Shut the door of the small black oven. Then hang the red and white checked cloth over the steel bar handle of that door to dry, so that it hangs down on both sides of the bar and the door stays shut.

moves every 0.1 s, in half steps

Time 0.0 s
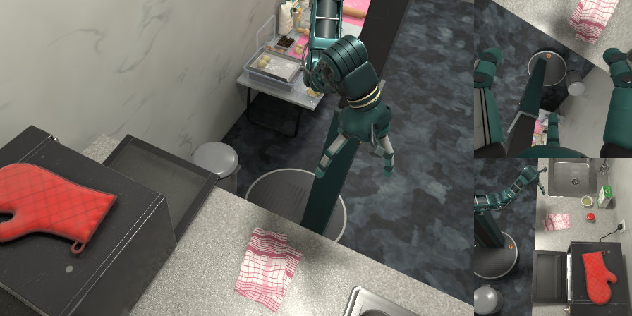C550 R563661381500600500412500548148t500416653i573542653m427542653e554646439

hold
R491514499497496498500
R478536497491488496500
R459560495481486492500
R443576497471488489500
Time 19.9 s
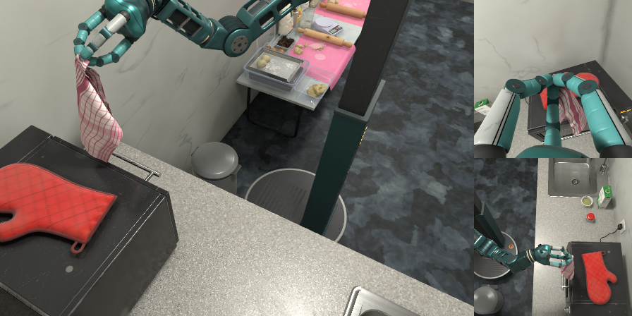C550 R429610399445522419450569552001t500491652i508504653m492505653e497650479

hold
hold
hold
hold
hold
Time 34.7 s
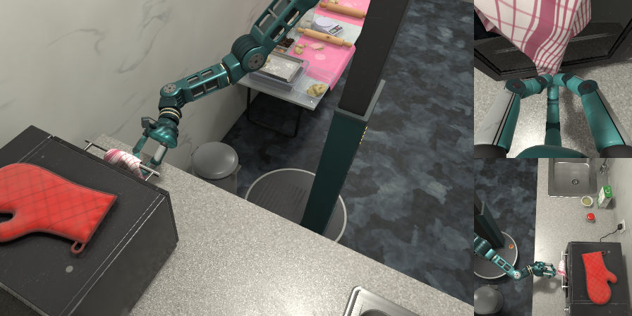C550 R436712409453552429449549570001t500491652i508504653m492505653e511670489

hold
hold
hold
hold
hold
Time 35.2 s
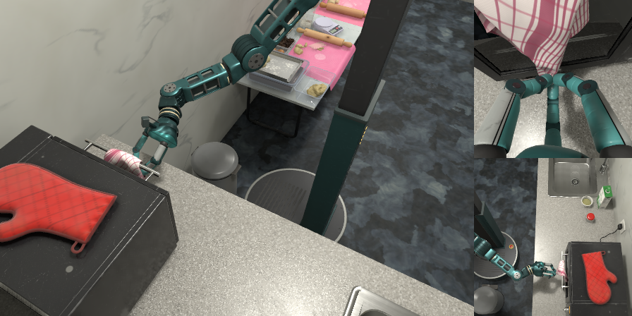C550 R436711409453552429449549570001t500491652i508504653m492505653e511670489

hold
hold
Rt500523485i471483475m528484476
R500502500t500506494i487493489m513493489
Rt500480501i518510500m482510500
Rt500459501i534520500m465520500
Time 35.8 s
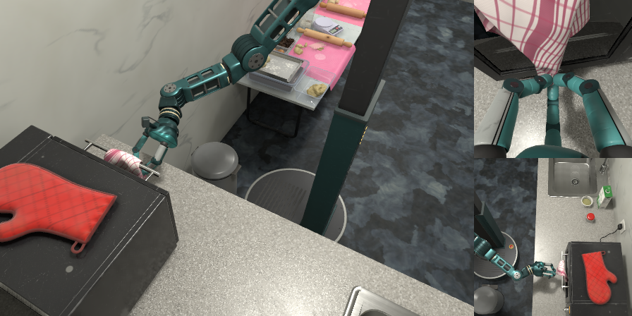C550 R436712409453552429449549570004t500489651i509505651m491505651e511670489

Rt500459502i537521501m463521501
Rt500472499i528516500m472516500
Rt500489499m487507499
hold
Ri502501500
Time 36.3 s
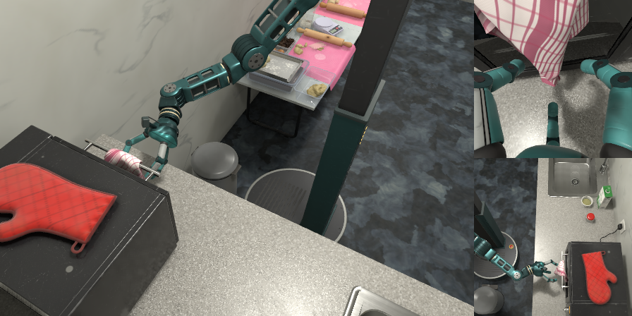C550 R436712409453552429449549570091t500446653i546527653m454527652e511670489

hold
hold
hold
R500502500
hold
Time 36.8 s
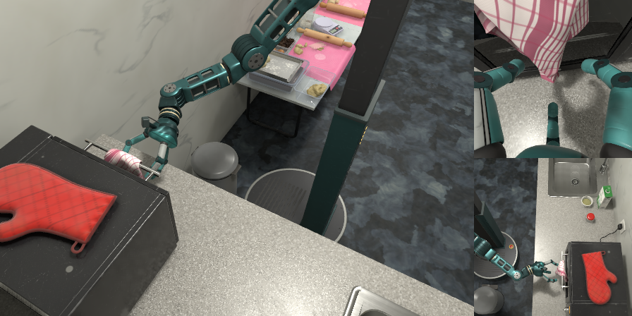C550 R436712409453552429449549570092t500446653i547527653m453527652e511670489

R502502504
R511502520
R517502534
R523500541
R523496543
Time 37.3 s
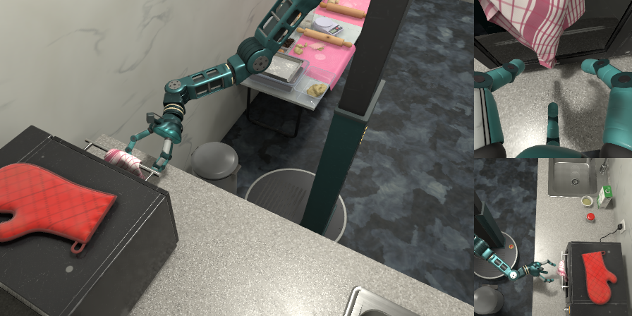C550 R439712415453552429449549570092t500446653i547527653m453527652e516675494

R527488549
R529478552
R529472555
R528470554
R525474547
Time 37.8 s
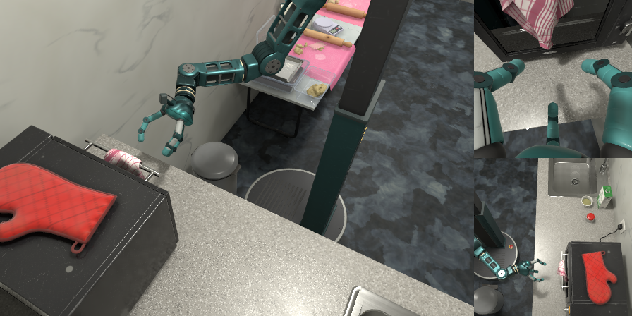C550 R446706428453552429449549570092t500446653i547527653m453527652e527684502

R519480536
R510490517
hold
hold
R498500499
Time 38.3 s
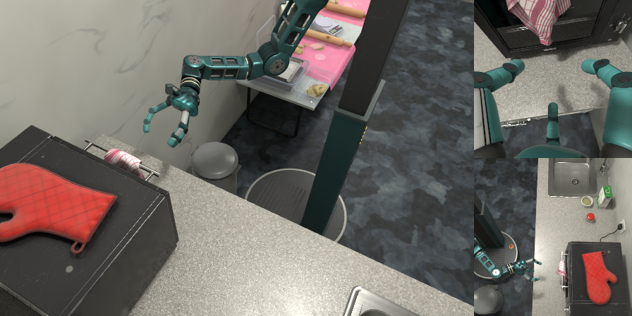C550 R449704433453552429449549570092t500446653i547527653m453527652e531685505

hold
hold
hold
hold
hold
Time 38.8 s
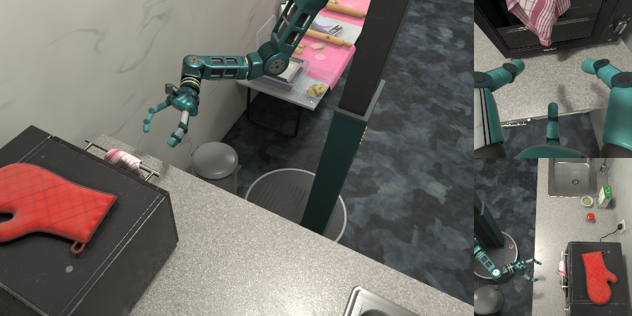C550 R449704433453552429449549570092t500446653i547527653m453527652e531685505

hold
hold
hold
hold
